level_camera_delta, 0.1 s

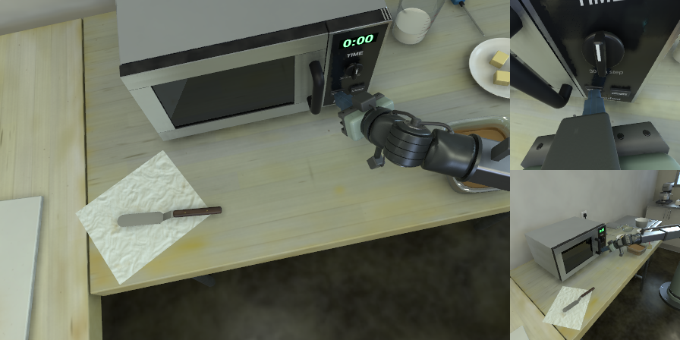R 122 740 457, -39 53 75, 89 0 46, 0. Camera 816, -8 92 38, 100 9 0

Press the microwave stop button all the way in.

R499500506500500500500
